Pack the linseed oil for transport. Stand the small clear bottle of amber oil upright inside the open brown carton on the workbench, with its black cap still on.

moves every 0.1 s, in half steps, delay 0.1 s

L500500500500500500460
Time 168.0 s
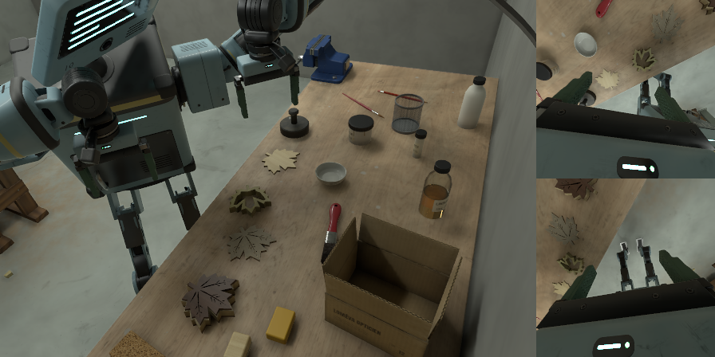C542 R412633399500600500405500468110e340592373 L489621441500600500406500467110e512582513

L512504498497498499460
L534510493495494497460
L563518485488490496470
L588524479484486495500
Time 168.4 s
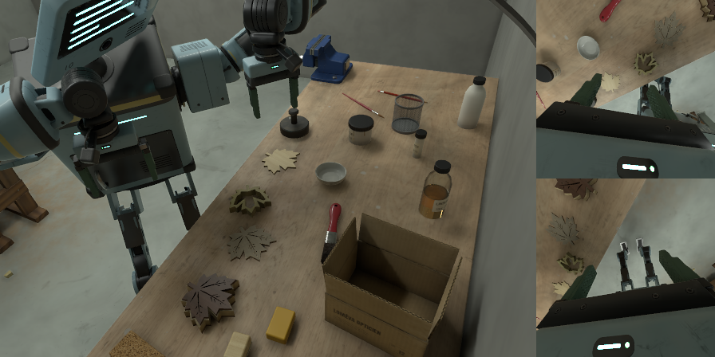C542 R412633399501600500405501468110e340592373 L494623440501600497407500464073e514585513

L604530476481484494500
L610532476480482490500e527586506
L610530476481482487500e514560510
L610528476481480487500e503534516
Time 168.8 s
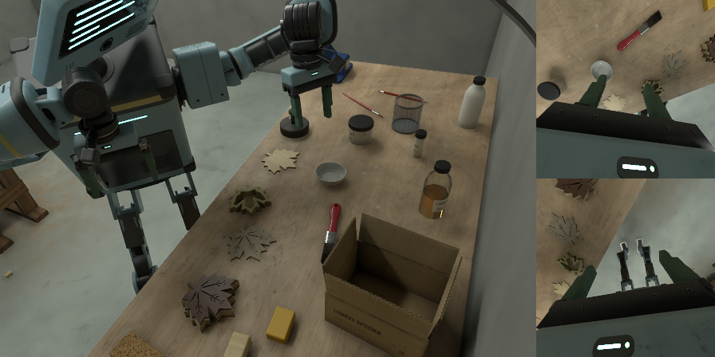C542 R412633399501600500405501468110e340592373 L516629435507598484412499453064e520602515

L612530475481480487500e499520515
L612530475481482487500e498512513
L614530476483482487500
L614528476482482485500
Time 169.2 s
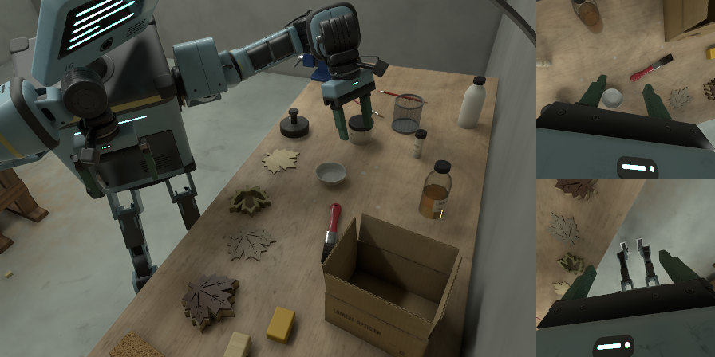C542 R412633399501600500405501468110e340592373 L540636430519594473419499442064e521608518

L613530477482482485500
L613526477482480485500
L611526478484482484500
L605526480485482486500
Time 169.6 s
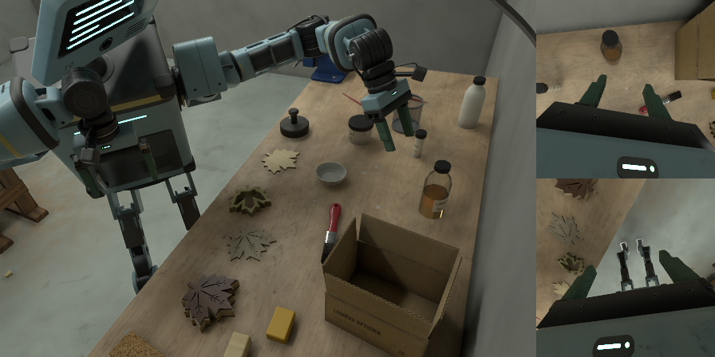C542 R412633399501600500405501468110e340592373 L567643425534587465428500430064e522613515

L585520484487486487500
L558512489492490490500
L532504494496494493500
L512502498
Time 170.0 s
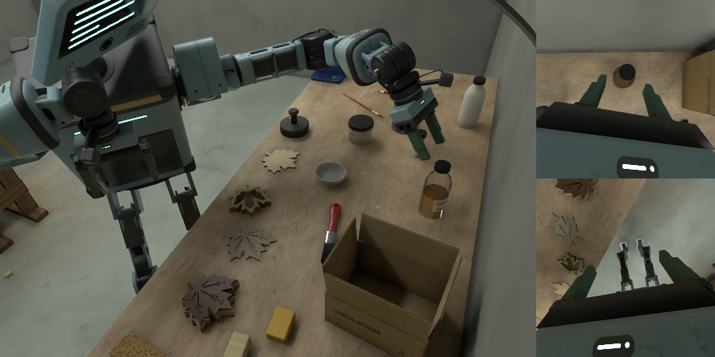C542 R412633399501600500405501468110e340592373 L580647423542583463434500425064e524619512

hold
hold
L502500499
L506510494
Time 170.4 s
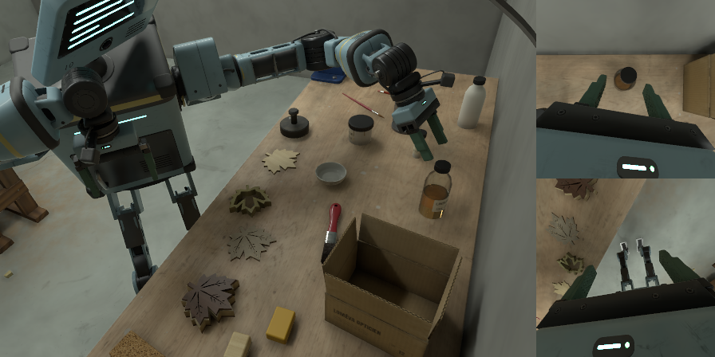C542 R412633399501600500405501468110e340592373 L581647423543582462434500425064e524619511

L513522487
L518536484
L523542480
L518534484
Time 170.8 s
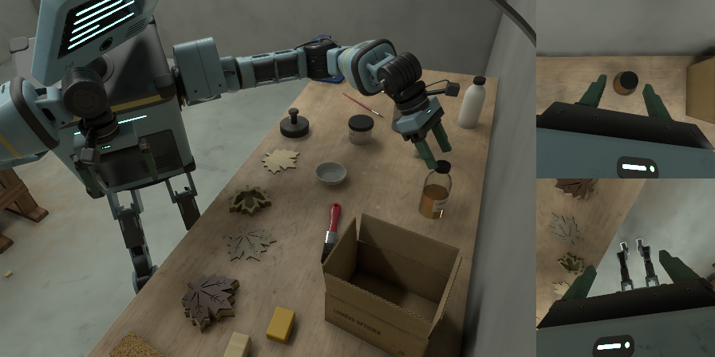C542 R412633399501600500405501468110e340592373 L584653420543582462434500425064e525624508

L511522488
L505510496
hold
L500500500
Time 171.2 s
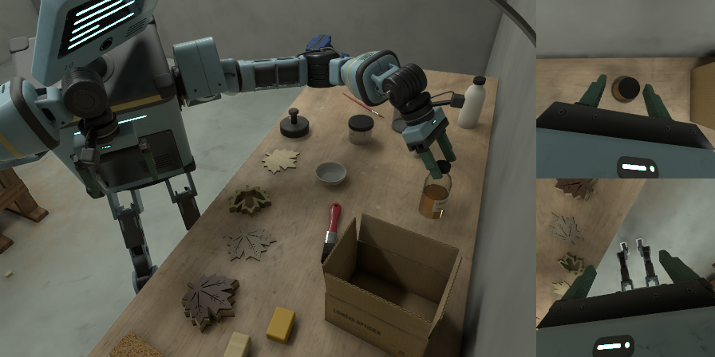C542 R412633399501600500405501468110e340592373 L586657418543582462434500425064e526630504

hold
L500500500500500500460
L500500500500500500460
L500500500500500500460
L500500500500500500460
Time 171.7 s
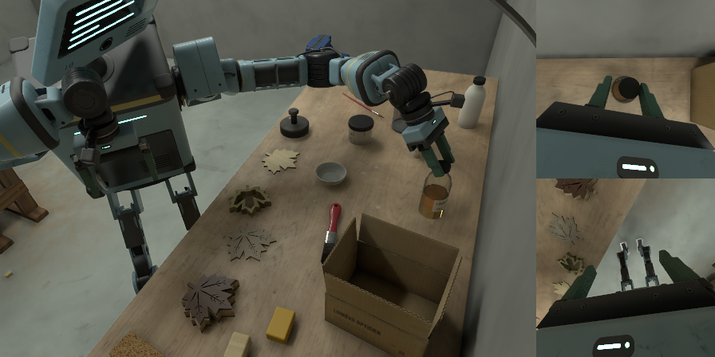C542 R412633399500600500405501468110e340592373 L586657418543582462434500425040e526629504

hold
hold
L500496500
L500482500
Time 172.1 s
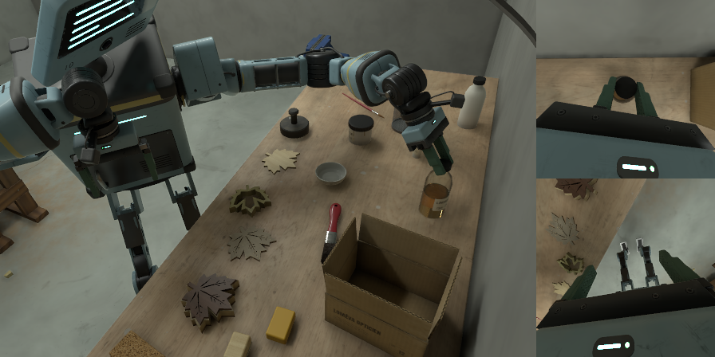C542 R412633399500600500405501468110e340592373 L586657418543582462434500425033e526629504

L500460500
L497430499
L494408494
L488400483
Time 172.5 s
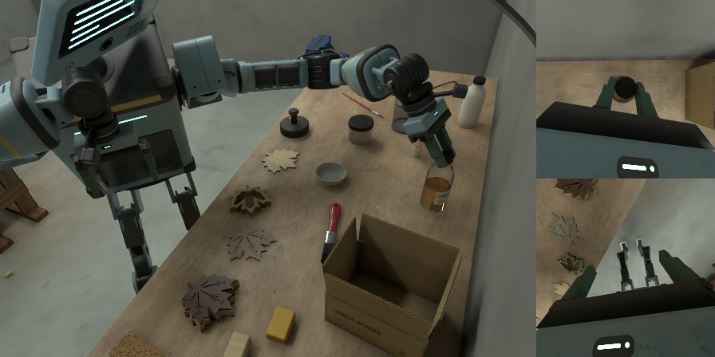C542 R412633399500600500405500468110e340592373 L586648418543582462434500425034e526631501

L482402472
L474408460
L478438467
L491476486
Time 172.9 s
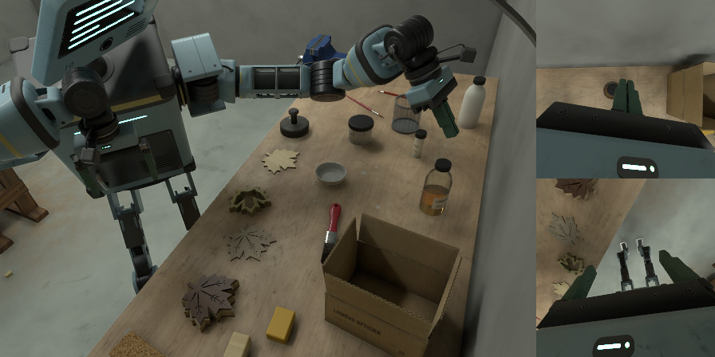C542 R412633399500600500405500468110e340592373 L582627412543582462434500425000e527630484

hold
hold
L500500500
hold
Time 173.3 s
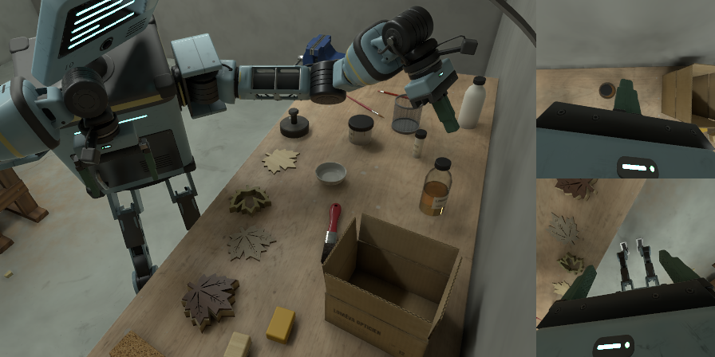C542 R412633399500600500405500468110e340592373 L581624410543582462434500425000e526629481

L499508504500500500540
L503522514500500500540e503500535
L506542523500500500540e504498562
L507566534500500500540e502498582
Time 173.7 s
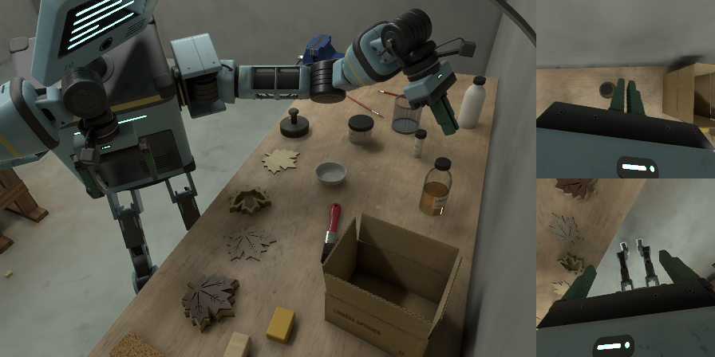C542 R412633399501600500405501468110e340592373 L581626411543582462434500425013e527629484

L508582537500500500536e497494592
L512586536
L513584525
L517574513
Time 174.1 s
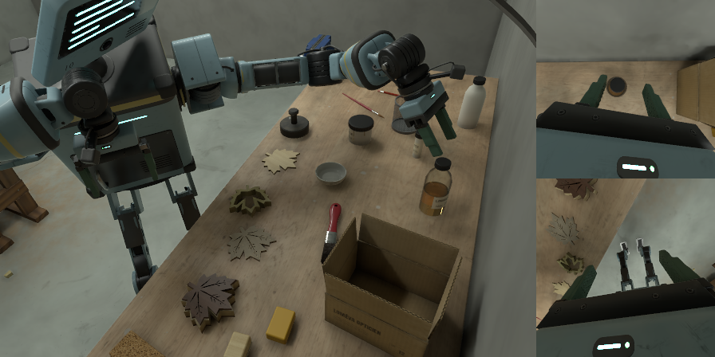C542 R412633399500600500405501468110e340592373 L583643419544582463434501425064e526627503

L516560503
L514540497
L509520495
L503510497
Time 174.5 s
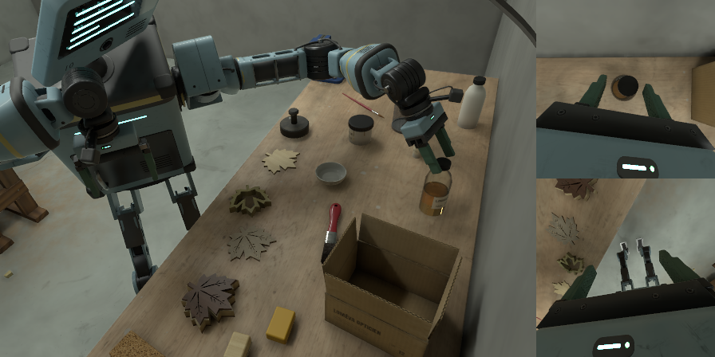C542 R412633399501600500405501468110e340592373 L586656421543582462434500425064e525625508

hold
hold
hold
L500498500500500500460
L500498500500500500460
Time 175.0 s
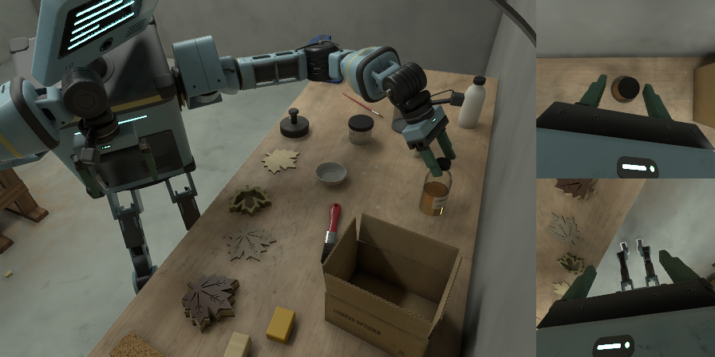C542 R412633399500600500405501468110e340592373 L587657420543582463434500425064e525625507

L500500500500500500460
L500500500500500500460
L500502500500500500466
hold
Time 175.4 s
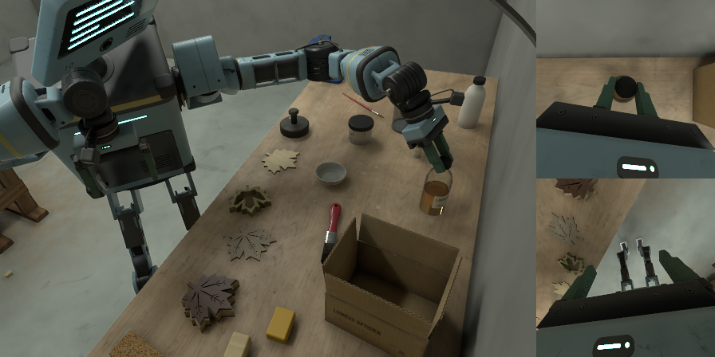C542 R412633399501600500405501468110e340592373 L587657420543582462434500425033e525625507

L500490500
L501474502
L499444498
L496414495
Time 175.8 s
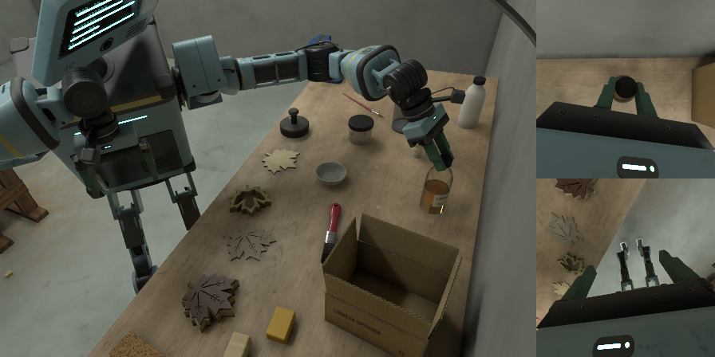C542 R412633399500600500405500468110e340592373 L587655420543582463434500425033e525625507

L490398489
L484396478
L477400463
L469408451500500500500
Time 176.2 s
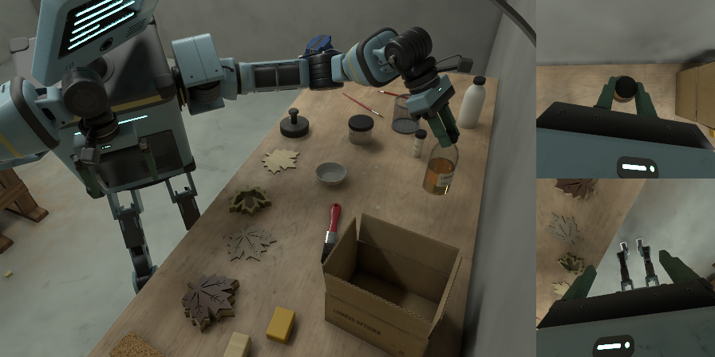C542 R412633399500600500405500468110e340592373 L585634417543582462434500425033e527629495

L459416442e494464420
L454426431e491448436
L449438424e488446439
L445452419e484452440
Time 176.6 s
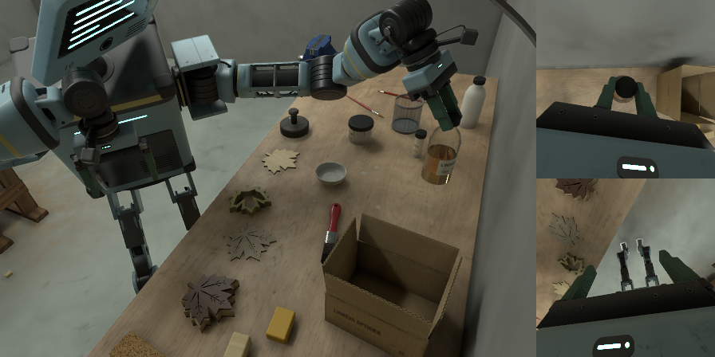C542 R412633399500600500405500468110e340592373 L577616405543582463434501425033e526622476

L444462413e479458437
L442470410
L440478410
L440486408
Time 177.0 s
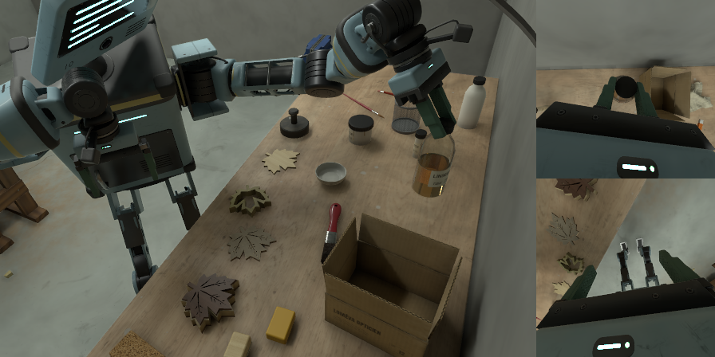C542 R412633399500600500405500468110e340592373 L565607386543582463434500425033e521612462

L440490408
L440494408
L440498410
L444498415
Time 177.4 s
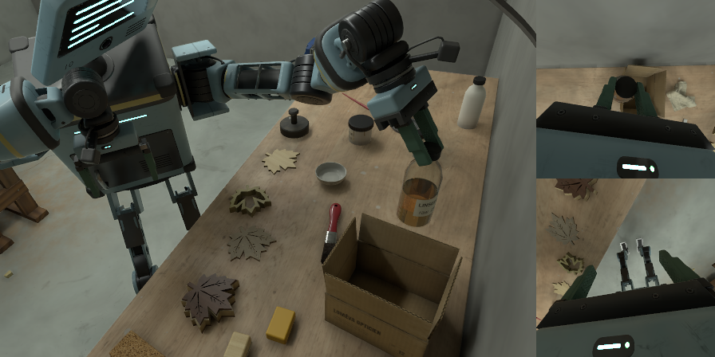C542 R412633399500600500405500468110e340592373 L552605366543582463434501425033e513607446

L454498431
L470498453
L484500476
L493500492
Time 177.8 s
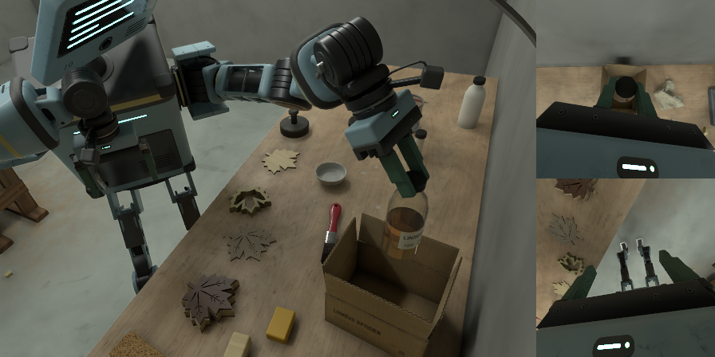C542 R412633399500600500405500468110e340592373 L542605351544582463434501425033e502602434

hold
hold
L501514502
L501534502
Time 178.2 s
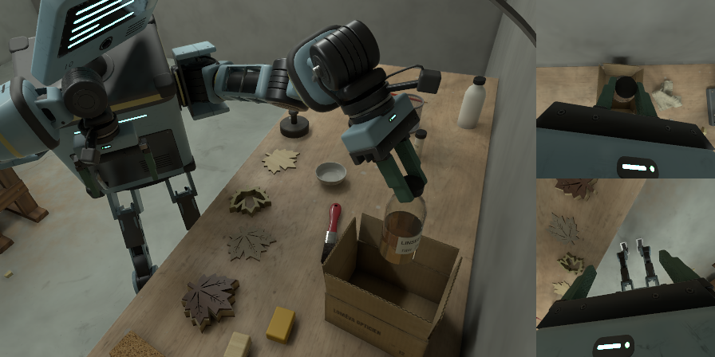C542 R412633399500600500405500468110e340592373 L541605349544582462434501425033e501602433

L502562499
L502580499
L500592500e529568518
L500596500e523572520
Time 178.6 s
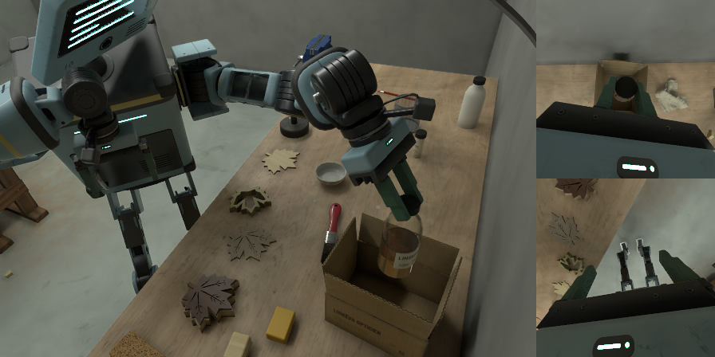C542 R412633399501600500405501468110e340592373 L542620350544582462434501425033e508615437

L500596500
L500592500
L498590501
L500580500
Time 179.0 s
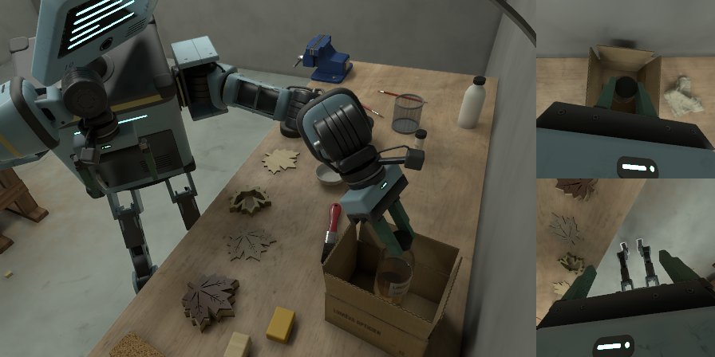C542 R412633399501600500405501468110e340592373 L542639350544582462434500425033e511625441

L500562500
L500542500
L500526500
L500518500
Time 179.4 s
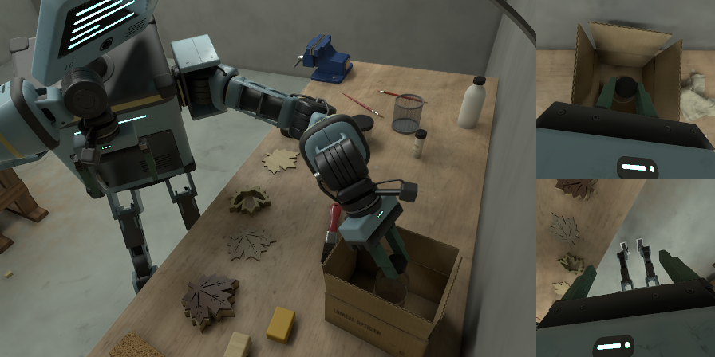C542 R412633399500600500405500468110e340592373 L542653350543582462434500425033e512632444

hold
L498504501
hold
hold
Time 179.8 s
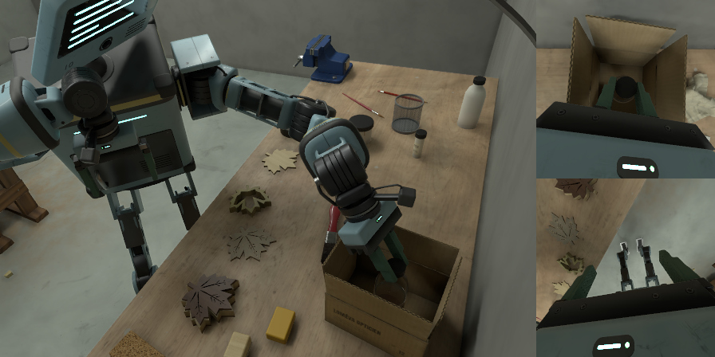C542 R412633399501600500405501468110e340592373 L542655350544582462434500425033e513634444

L500504500501500502523
hold
hold
L500500500
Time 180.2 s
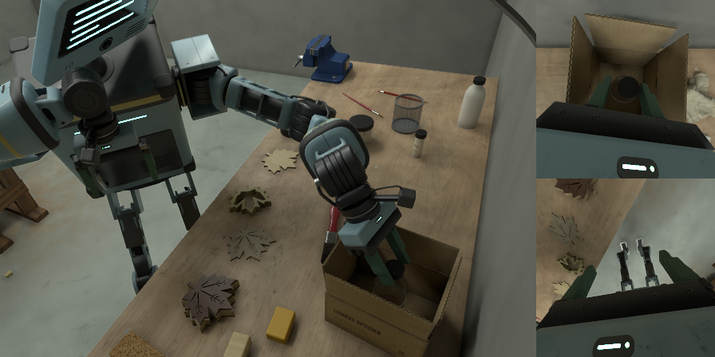C542 R412633399500600500405500468110e340592373 L542656350543582462434500425055e513634444

L500496500
L500484500
L497466503
L489442510
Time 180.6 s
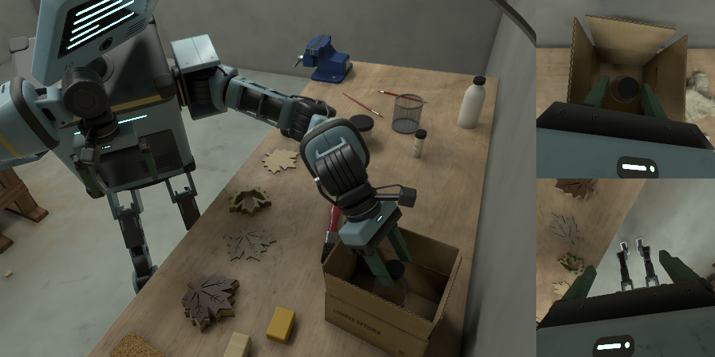C542 R412633399500600500405500468110e340592373 L542654350543582462434500425056e512633444

L482424516
L474424523
L469436527
L474458523
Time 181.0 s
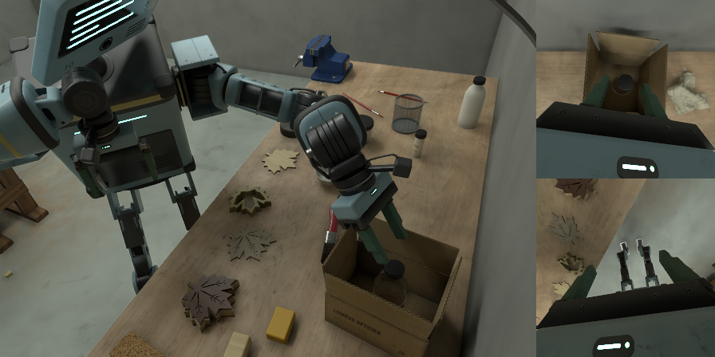C542 R412633399500600500405501468110e340592373 L538640353543582462434500425056e513627444

L482476516
L492490509
hold
hold
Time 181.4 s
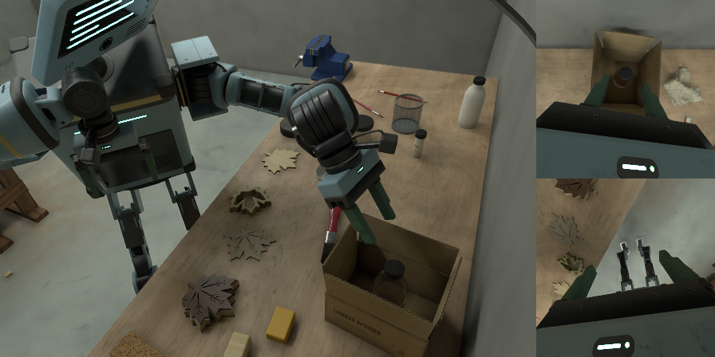C542 R412633399500600500405501468110e340592373 L534633357543582462434500425056e514625445

hold
hold
hold
hold
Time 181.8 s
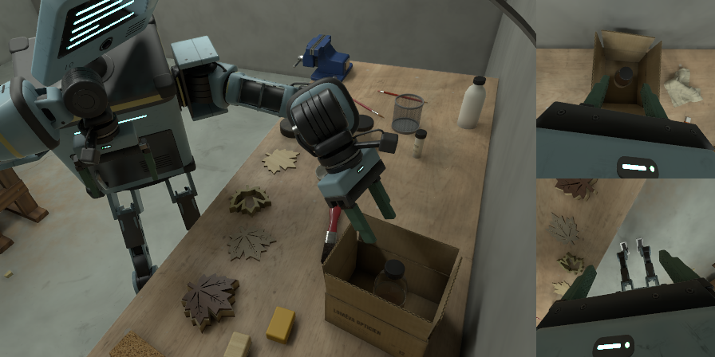C542 R412633399500600500405501468110e340592373 L534633357543582462434500425056e514625445

hold
hold
hold
hold
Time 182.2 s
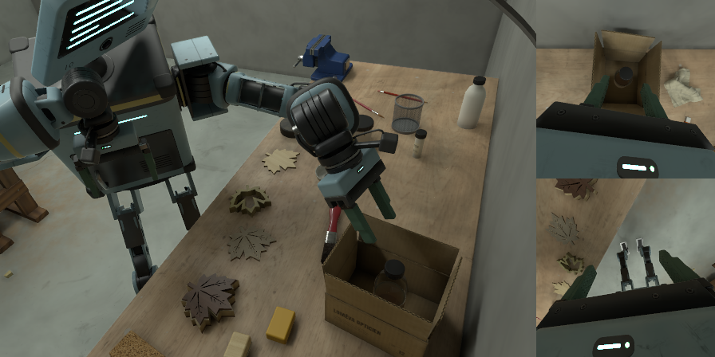C542 R412633399500600500405501468110e340592373 L534633357543582462434500425056e514625445

done
